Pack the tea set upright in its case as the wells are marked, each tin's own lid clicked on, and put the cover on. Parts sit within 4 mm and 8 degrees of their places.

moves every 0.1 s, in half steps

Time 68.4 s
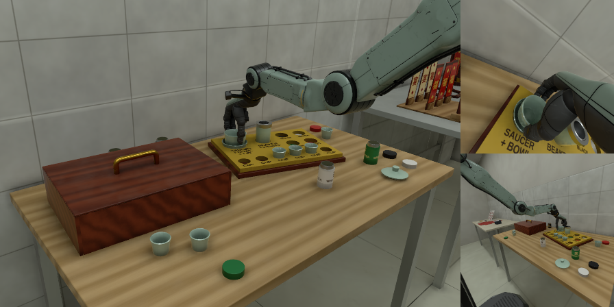C523 R511623577498600501465498593067t519511649i531597650m508597650r486552568e573558478

Rt501500500i500501500m500501500
Rt500499500
Ri500501500m500501500
Rt500499500i500501500m500501500
Rt500497500i500504500m500503500
R500500500t500494500i500508500m500508500r500499503
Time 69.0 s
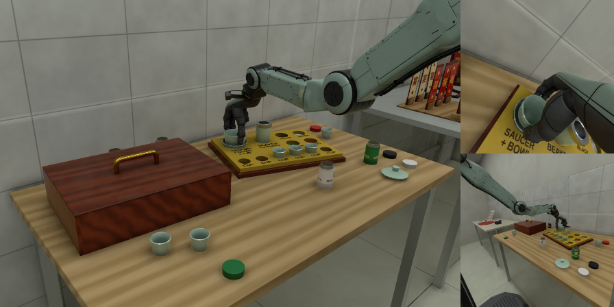C523 R511623577498600501465498593072t519508649i531600650m508599650r486552568e573558478

R500498500i500508500m500509500r500499506
R500486500t500498500m500506500r500499506
R500474500r500499506
R500470500r500498505
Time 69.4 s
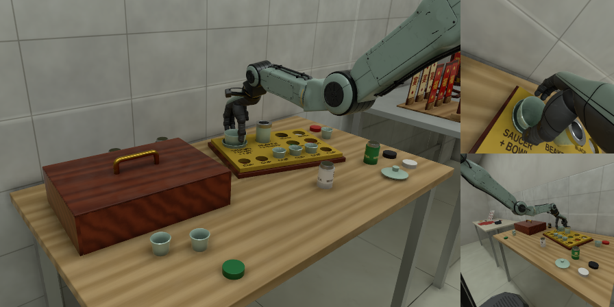C523 R511620577498600501465498593085t519504649i531607650m508607650r486550574e573558477

R500476500r500498505
R500486500
hold
hold
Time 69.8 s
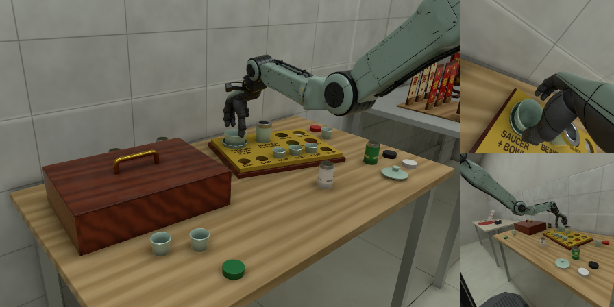C523 R511617577498600501465498593084t519504649i531608650m508607650r486548579e573558477

hold
R496480489t500502500i500499500m500498500
R493462474t500506500i500496500m500495500
R484460444t500509500i500492500m500491500
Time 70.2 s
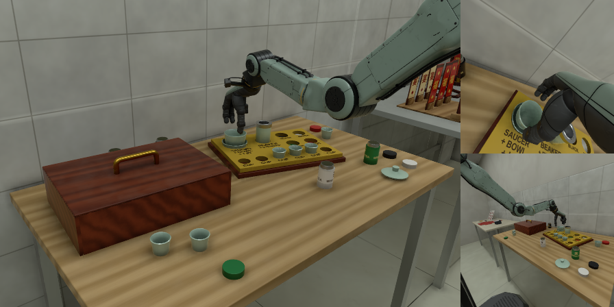C523 R509612573498600502465498594078t519508649i531605650m508604650r486548579e573560475

R476470417t500510500i500490500m500495500
R473480402t500504500i500496500m500495500
R471490398498502499500t500504500i500496500m500496500
R471494398t500502500i500499500m500498500
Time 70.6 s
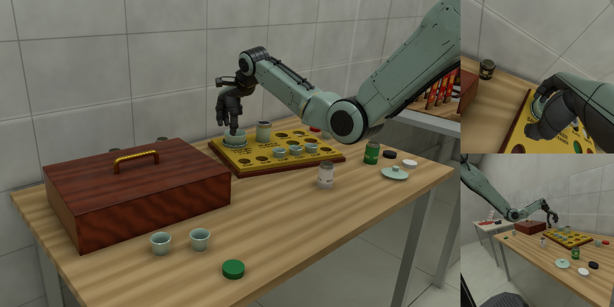C523 R503608552498600502466497594064t519515649i531598650m508597650r486548579e574570462

R470494400498502499500t500506500i500496500m500497500r500500498
R471494398498502499500t500501500i500498500r500500501
R470494397498502499500t500502500i500498500r500500501
R470494397498502499500t500498500i500500499
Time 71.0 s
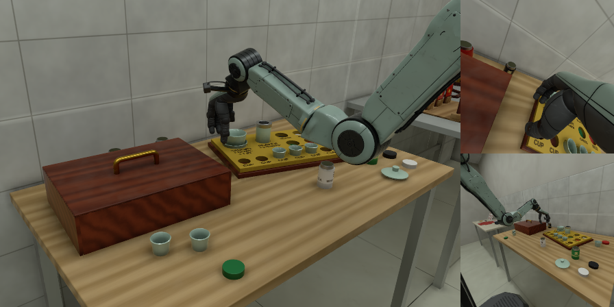C523 R497606529498600502467497594059t520518649i531595650m508595650r486548580e574576449

R471496398498502499500t500499500i500501500
R471496398498502499500i500501500
R468494398498502499500
R471494398498502499500
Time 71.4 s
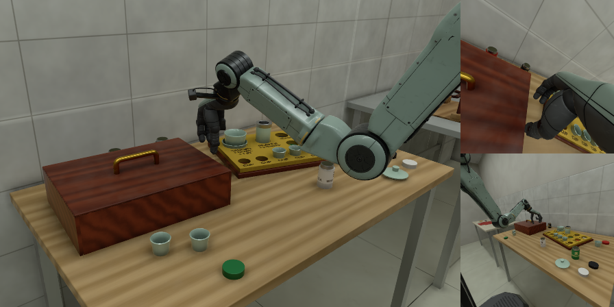C523 R491604507499600502469497595060t519517649i531596650m508595650r486548580e575579439

R471494398
R471494398498502499500
R468494398
R470494400498502499500
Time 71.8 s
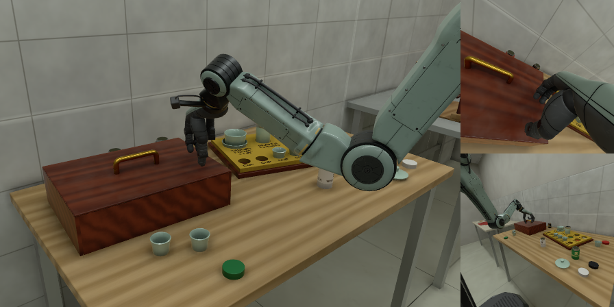C523 R484603485499600503470497595060t519517649i531596650m508595650r486548580e573580430

R470494400
R470492400500502500500
R470492400
R471494398498502499500
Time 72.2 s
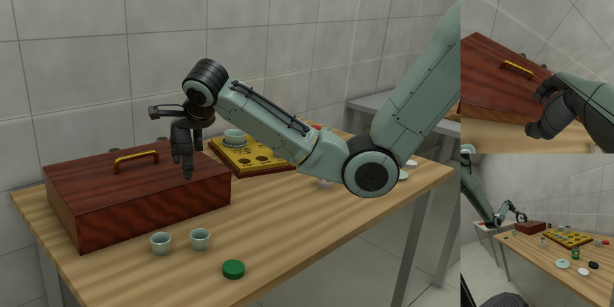C523 R478601462499600503472497596060t519517649i531596650m508595650r486548580e570580423

R471496398
R472502401497502500500
R471514405
R475544419498502499500
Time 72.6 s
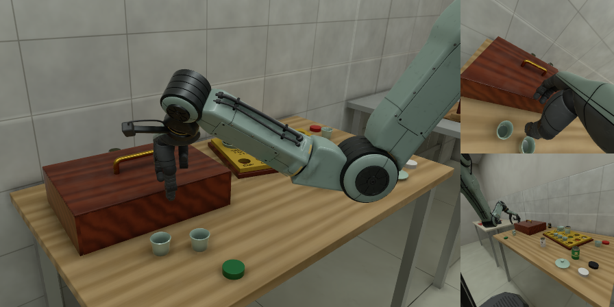C523 R471604441499600503473497596060t519517649i531596650m508595650r486548580e565578415

R481570437
R490584461
R495584481
R499562492
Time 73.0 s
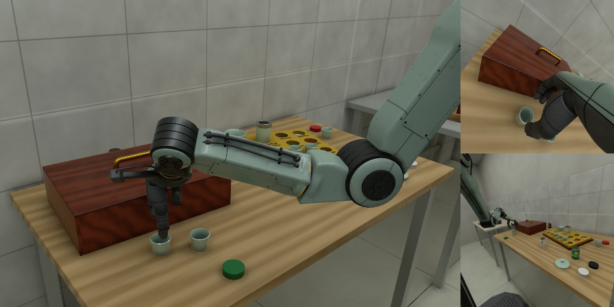C523 R469621433500600503474498597060t519517649i531596650m508595650r486548580e566578411

R501536498
R502516501
hold
R500500500
hold
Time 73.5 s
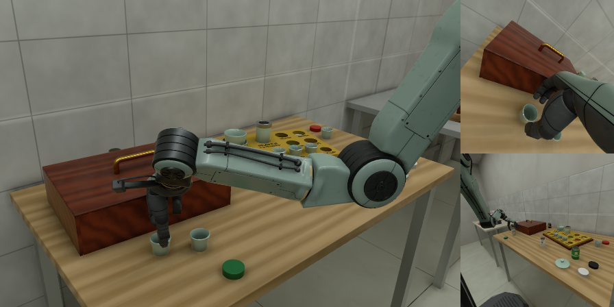C523 R469624433499600502474498597060t519517649i531596650m508595650r486548580e567578411

R500504500t500502500i500498500m500498500
R497518500t500505500i500495500m500495500
R496534502i500495500m500495500
R496532502t500505500i500495500m500495500
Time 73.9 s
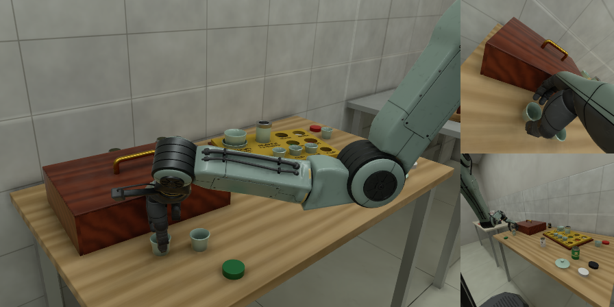C523 R469629433500600502474498597051t520521649i531591650m508591650r486548580e567578411

R499524502t500504500i500495500m500495500
R500512500t500504500i500495500m500495500
Rt500504500i500495500m500495500
Rt500504500i500495500m500495500
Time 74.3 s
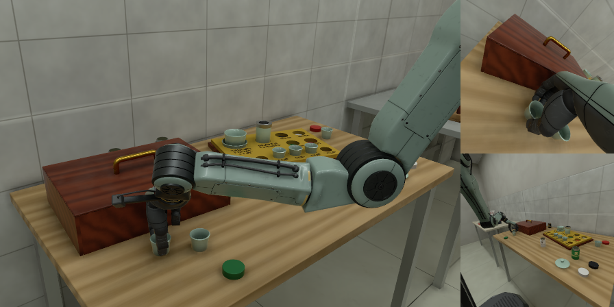C523 R469632433499600502474498597041t520525649i531585650m508585650r486548580e567578411

Rt500504500i500495500m500495500
Rt500499500i500495500m500499500
Ri500495500
Rt500505499i500499499m500498499r500500499
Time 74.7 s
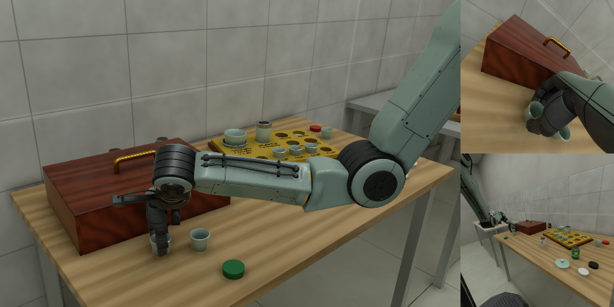C523 R469632433499600502474498597039t520524649i531581650m508583650r486548580e567578411

Rt501511498i499498499m500495498r500500497
Rm500496499r500500496
Rt500507499
Rt500508499m500496499r500500497
